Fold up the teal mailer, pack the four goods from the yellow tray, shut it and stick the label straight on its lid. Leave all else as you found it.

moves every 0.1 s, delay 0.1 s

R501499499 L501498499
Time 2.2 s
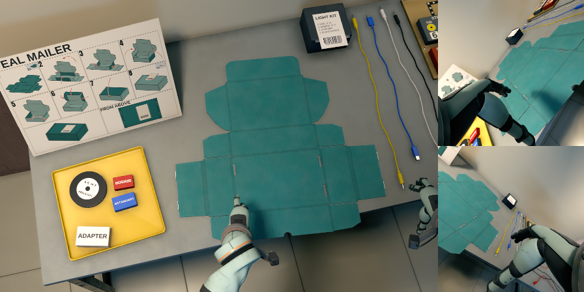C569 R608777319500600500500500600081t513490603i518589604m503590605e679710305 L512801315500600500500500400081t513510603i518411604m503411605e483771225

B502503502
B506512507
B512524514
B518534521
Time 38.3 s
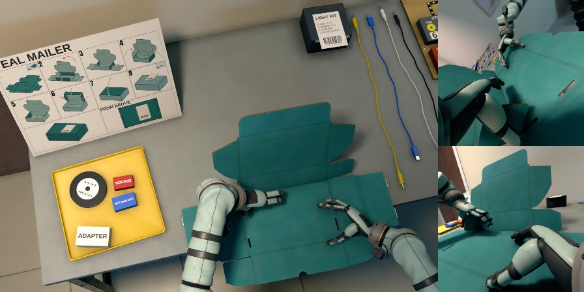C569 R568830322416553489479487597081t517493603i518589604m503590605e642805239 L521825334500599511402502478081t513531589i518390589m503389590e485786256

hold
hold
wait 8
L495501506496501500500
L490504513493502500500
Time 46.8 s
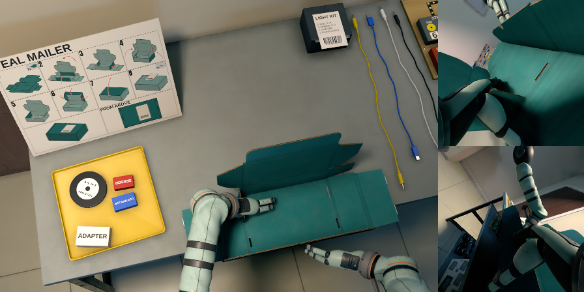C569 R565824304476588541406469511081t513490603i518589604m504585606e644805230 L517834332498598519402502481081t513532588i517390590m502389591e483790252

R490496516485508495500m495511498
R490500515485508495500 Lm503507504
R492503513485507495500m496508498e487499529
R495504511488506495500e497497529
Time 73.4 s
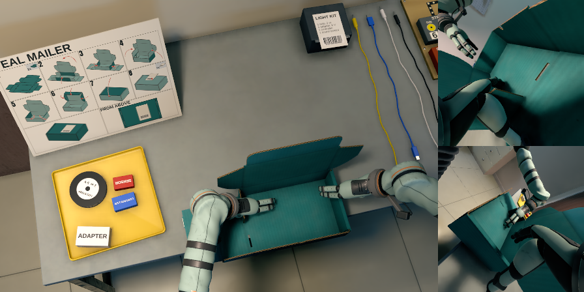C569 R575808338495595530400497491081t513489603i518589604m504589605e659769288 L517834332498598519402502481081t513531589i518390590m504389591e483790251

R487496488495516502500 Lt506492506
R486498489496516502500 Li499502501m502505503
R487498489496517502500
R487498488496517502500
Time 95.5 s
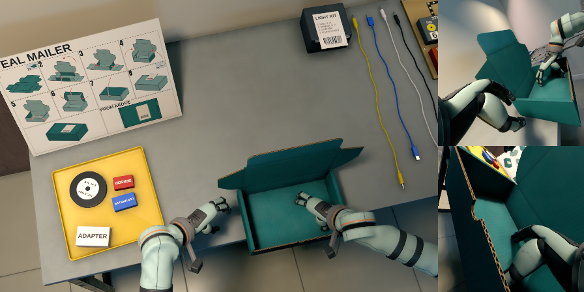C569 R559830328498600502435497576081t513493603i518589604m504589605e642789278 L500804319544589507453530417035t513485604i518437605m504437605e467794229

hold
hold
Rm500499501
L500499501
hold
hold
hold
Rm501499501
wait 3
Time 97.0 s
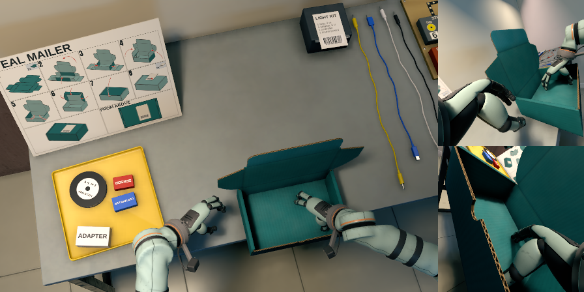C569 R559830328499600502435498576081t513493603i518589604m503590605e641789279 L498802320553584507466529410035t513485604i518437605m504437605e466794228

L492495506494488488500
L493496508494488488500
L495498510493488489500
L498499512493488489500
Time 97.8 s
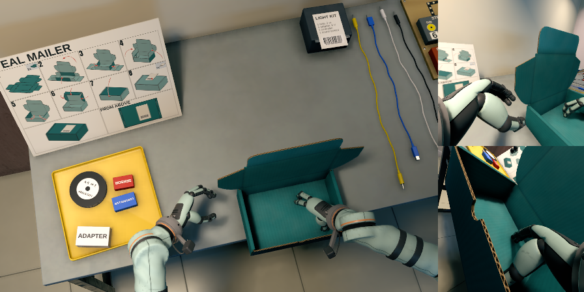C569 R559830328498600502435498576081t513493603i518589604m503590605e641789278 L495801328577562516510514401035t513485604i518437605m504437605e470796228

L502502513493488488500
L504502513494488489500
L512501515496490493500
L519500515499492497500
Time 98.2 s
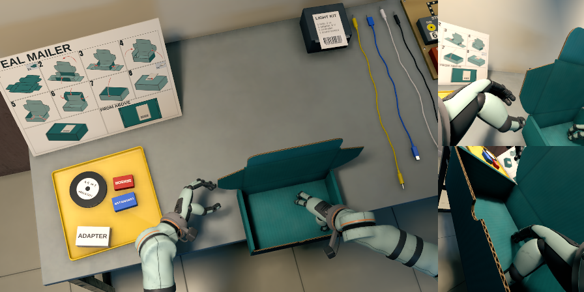C569 R559830328498600502435497576081t513493603i518589604m504590605e641789278 L497801334582551525528501404035t513485604i518437605m504437605e475798230

L514499510500495499500
Rt500502500 L505499504
hold
hold
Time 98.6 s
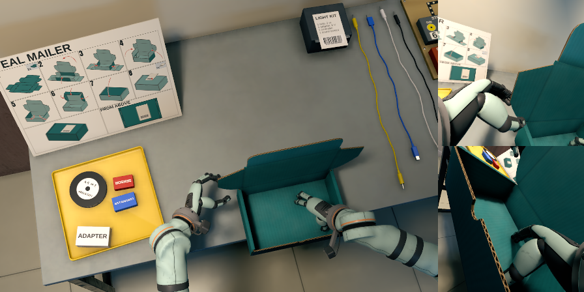C569 R559830328498600502435497576081t514493603i518589604m504590605e641789279 L501801337582550530534500406035t513485604i518437605m504437605e480799232

hold
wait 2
Rm500499501 Le484494498
L500499501e463485496
Le454478497
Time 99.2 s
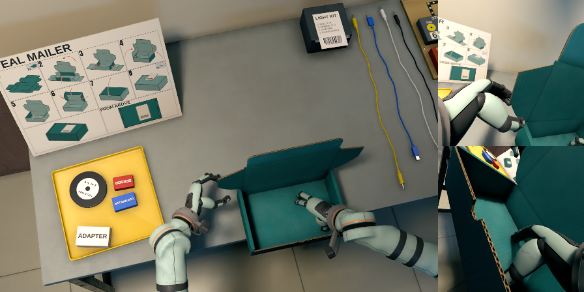C569 R559830328498600502435497576081t513493603i518589604m504590605e641789278 L501801337582550530534500406035t513485604i518437605m504437605e477798231

L500500500e455473499
Le458469502
Rm501499502 Le462466506
Le467464509
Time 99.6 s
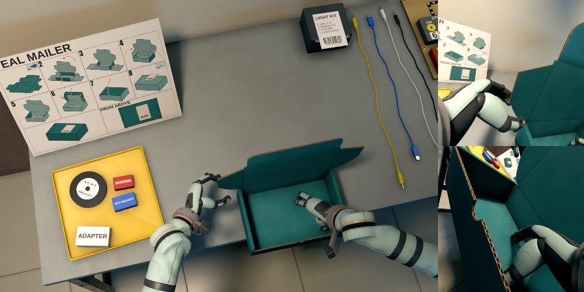C569 R559830328498600502435498576081t513493602i518589604m503590605e641789278 L502801337581550530534501406035t513485604i518437605m504437605e458787231

Le473463511
Le480466511
L506500498499499500500e493489503
L514500494499497500500e507515493
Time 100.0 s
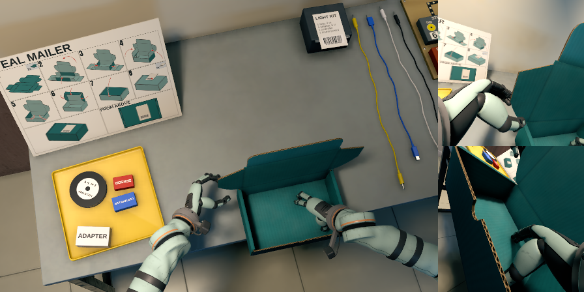C569 R559830328498600502435497576081t513493602i518589604m503590605e642789278 L501801337582550530534500406035t513485604i518437605m504437605e446772235

L515501487500493500500
L512501480500489500500
Rt501502500 L512501479500486500500
L513499481500483500500m499501499
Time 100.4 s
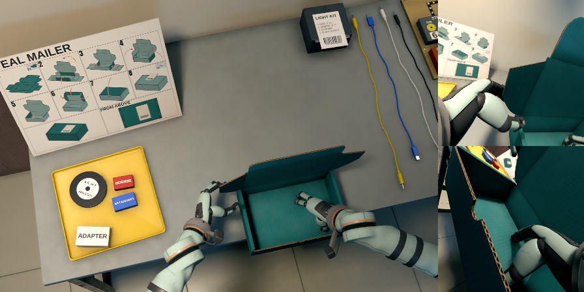C569 R559830328498600502435497576081t513493602i518589604m503590605e642790278 L507802332578550538544500410036t513485604i518437605m504436606e452784227

L516496484500482500500
L519494487500481500500i500503500m500504499
L522492491500481500500i500504500m500504499
L524491496500482500500i500505499e557518498
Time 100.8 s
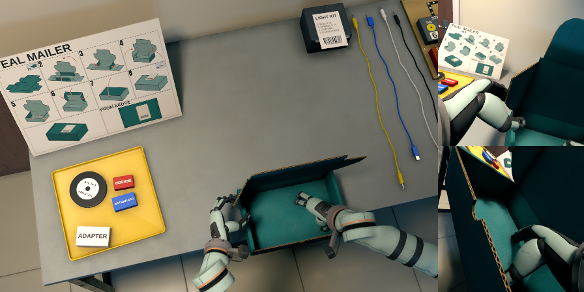C569 R559830328498600502435497576081t513493602i518589604m503589605e642790278 L513801325565550557566500425038t513484604i518433606m503435605e474801217

L526492503500483500500i500507499m500503499e547510507
L526493509500485500500e540504515
L525494514500488500500i500507499m500499500e530500521
Rm501499501 L523495519500491500500m500498501e521496526
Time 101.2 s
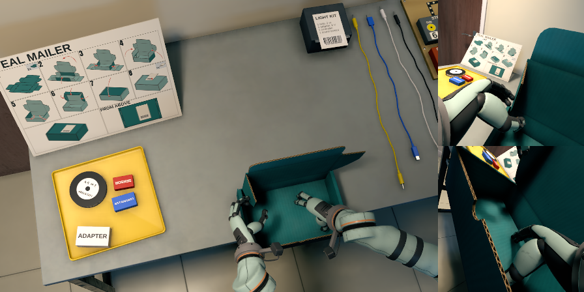C569 R559830328498600502435497576081t513493602i518589604m503590605e642789278 L522797326548550572583500445035t513484604i518435605m503439604e495806219

L519497523500495500500i500506500e510493529
L514498526500498500500e500491530
L507499527i500502500e493490530
L503500526i500499500e489489528
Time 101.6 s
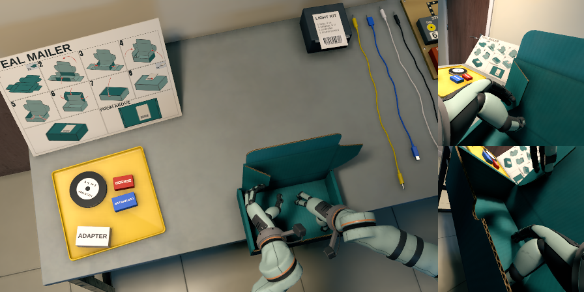C569 R559830328498600502435497576081t513494602i518589604m504590605e641789278 L530796335541549577588500453033t513484604i517441605m503437605e500804231

L500501518e492491519
Li501496501e496496507
Li501495501
hold
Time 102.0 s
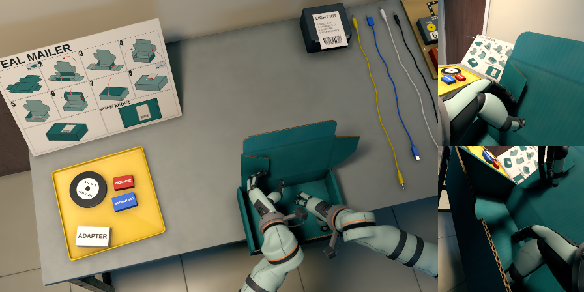C569 R559830328498600502435497576081t514494602i518589604m504590605e641789278 L530796342541549577588500453032t513484604i517442605m503437605e497800238

Li501494501
Li500493501
Rm500498501
L499500501i500493500
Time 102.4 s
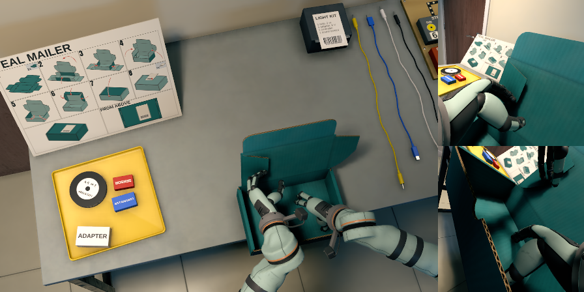C569 R559830328498600502435498576081t514494602i518589604m504590605e641789278 L531796342541549577588500453033t513484604i518440605m503437605e497800238

L499500492
L498500479i500494500
Rt501501501 L494500473499502500500
Rm500498502 L488500473500504500500e481506477
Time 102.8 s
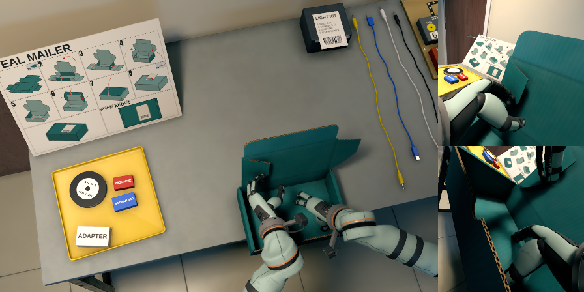C569 R559830328498600502435498576081t514493602i518589604m504590605e641789279 L530796338541549577588500453036t513484604i518435605m503437605e497802234

L481501477500506500500e472503476
L476501480500509500500i500500501e469500475
L473498482500511500500i500502500e461495478
L472496484500511500500i500504500e455489482
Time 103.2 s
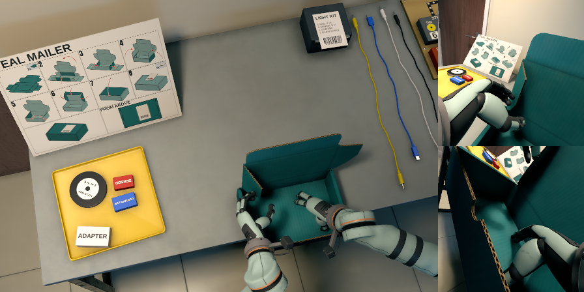C569 R559830328498600502435498576081t513493603i518589604m503590605e641789279 L523796327548549573583500445037t513484604i518433606m503437605e486804224

L481496491500508500500e468490489
Rm501498502
Rt502501500m501498502
hold
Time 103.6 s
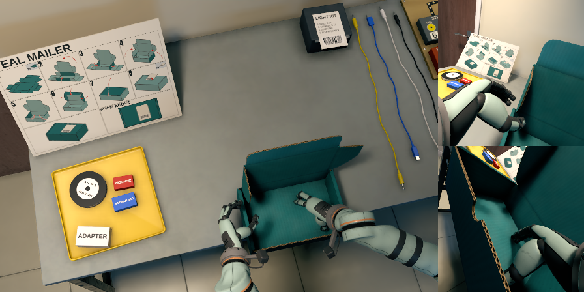C569 R559830328499600502435498576081t513493603i518589604m503589605e641789279 L515795322556549567577500436035t513484604i518436606m503437605e473800218

hold
hold
L499500500
hold
hold
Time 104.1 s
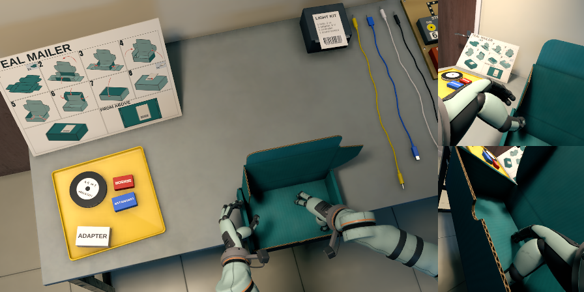C569 R559830328498600502435497576081t514493603i518589604m504590605e641789278 L516795322556550567577500436035t513484604i518436606m503437605e473800218

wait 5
Lt500503501i500496501m500498500
Rt502501500 Lt500512501i500487501m500491501
Lt500520500i500479500m500482501
Lt500522498i500479498m500477500
Lt500517498m500482499
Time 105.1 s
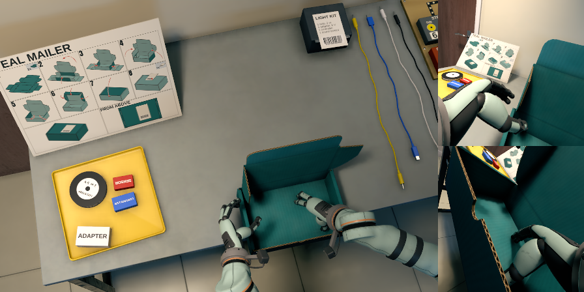C569 R559830328498600502435497576081t514493603i518589604m504590605e641789278 L515795322556550567577500436055t512494605i518424607m503429606e473800218

hold
hold
hold
hold
L500487499501502508500
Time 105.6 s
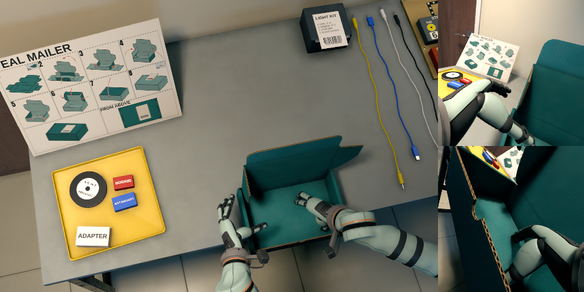C569 R559830328498600502435497576081t514493603i518589604m504590605e641789278 L516795322556550567577500436081t512511603i518411604m503411605e473800218

L501475498502505515500
L502472499502505517500e489491519
L504472501502505518500e491490522
Rm500498501 L506472504502505518500e495489525
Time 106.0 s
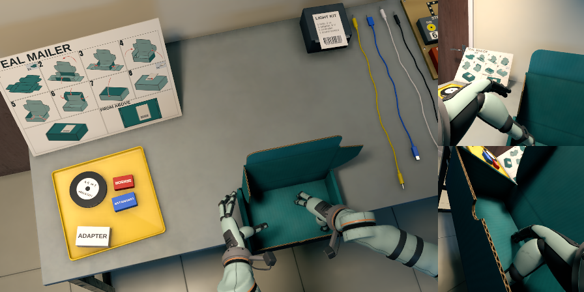C569 R559830328498600502435497576081t514493603i518589604m504590605e641789278 L516787321550557565572515432081t512511603i518411604m503411605e470798223

L508473506502505517500e497489527
L510475508502505517500
L512476510502506517500
L513477512502506517500
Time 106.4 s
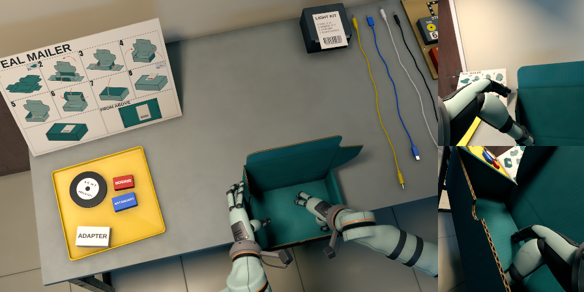C569 R559830328498600502435498576081t514493603i518589604m503590605e641789279 L519776323537567564559536428081t512511603i518411604m503411605e469793235

L513477514503505518500
L513478516503505518500e502480531
L513479517502505517500e501477530
L512481519502505516500
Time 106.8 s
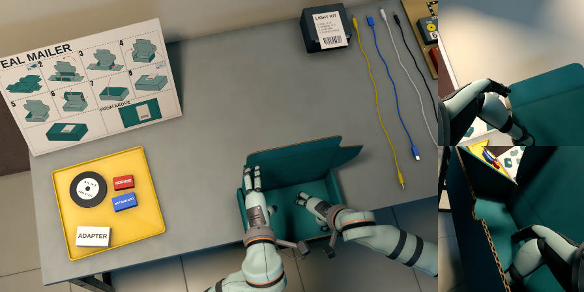C569 R559830328498600502435498576081t514493603i518589604m503590605e641789279 L524766329523573564541552425081t512511603i518411604m503411605e470786249

Rm500498502 L510484521502505516500
L503495524502505516500
L497505526502505515500
L493514526502505515500
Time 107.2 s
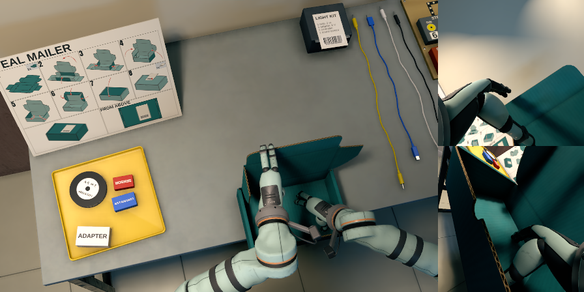C569 R559830328498600502435498576081t514493603i518589604m504590605e641789278 L528761338508575565521563425081t512511603i518411604m503411605e470776259

L491519526502505515500e485482505
L492520522502504509500
L495519517502502503500
L498513507508500500500
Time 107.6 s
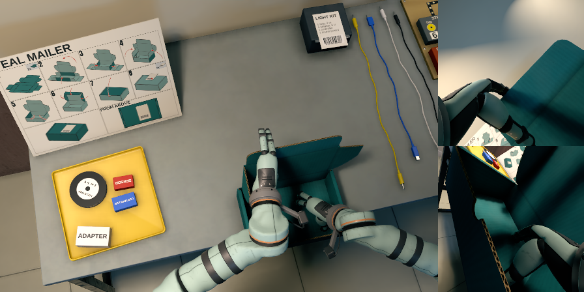C569 R559830328498600502435498576081t514493603i518589604m503590605e642789279 L524768349498574567503567426081t512511603i518411604m503411605e466769262

L501507498515500500500
Rm500498502 L502503493518500500500e500515487
L502503492518500500500
L503503492519500500500
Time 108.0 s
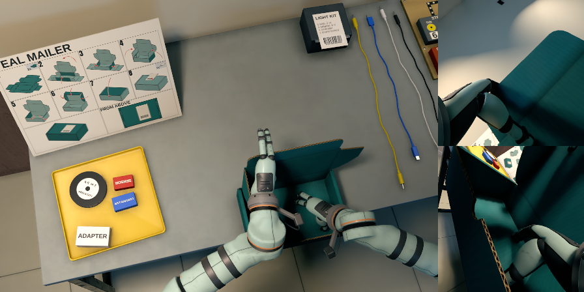C569 R559830328498600502435497576081t514493603i518589604m503590605e641789278 L524771350497560580502580440081t512511603i518410604m503411605e466774258

L503503492519500501500
L503503492519500501500t502498501
L503504493518500500500t502497501i500503501e504511492
L502504496512500500500t503496502
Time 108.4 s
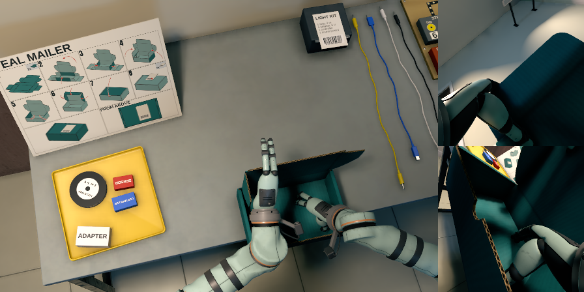C569 R559830328498600502435497576081t513494603i518589604m503590605e641789278 L526770346496536593501593464081t511513602i518409603m503411605e468781252

Rt503500500 Lt504495502
Rm501497501 Lt504495502i500503501
L499502503t505495502i500503501
Rm501497501 Lt505495502
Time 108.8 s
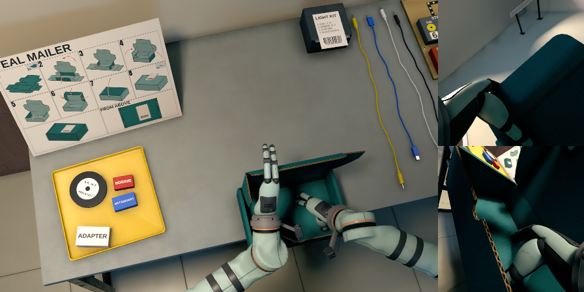C569 R559830328498600502435497576081t513494602i518589604m503590605e642789279 L526770344496528596501596472081t511512602i518410604m503411605e468782252

L500502503502500500500t505495502i500503501
L501504498i500503501
L502507492503500499500t505494502
L502511490t505495502
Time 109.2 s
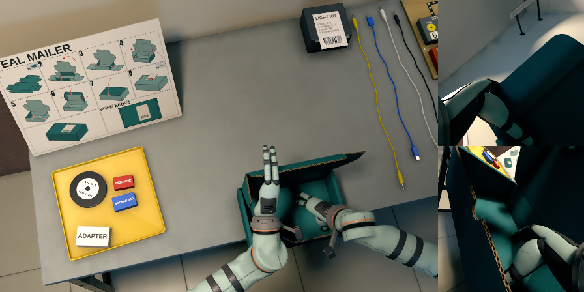C569 R559830328498600502435498576081t514493602i518589604m503590605e641789279 L527771343496527596501596473081t513510603i518410604m503411605e468782251

Rm501496502 L502515492502500500500t503497501i500504501
L501518496t499502500i500505502
L499520501t497504499i500505502
L499519504t496504499i500504501
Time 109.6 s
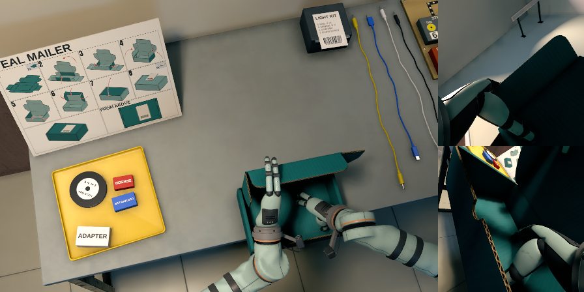C569 R559830328499600502435498576081t514494602i518589604m503590605e641789279 L528776339497525597501597475081t516508604i518411604m503411605e469786248

L499517505i499505501
L497514509i499504501
L497512513i500504501e504497507
Rm500496502 L497512515i500504501
